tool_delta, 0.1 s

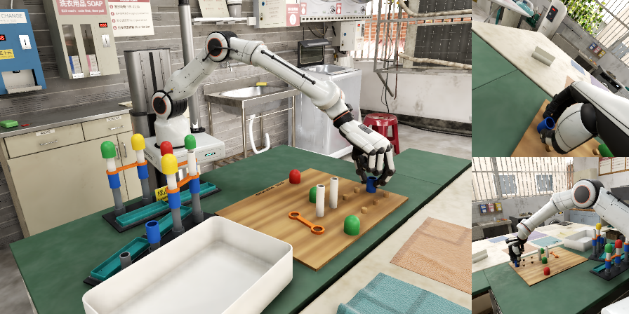R 398 449 966, 5 100 -4, 73 -6 -68, 21, tips 22 45 176, 34 87 178, 9 87 178, -14 57 93, -30 56 84. Base. Camera 1317, -2 34 94, 100 6 0

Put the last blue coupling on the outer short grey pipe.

R500500500500500500484t501518494i498491497m500491496r500500497l501501497 B500500500
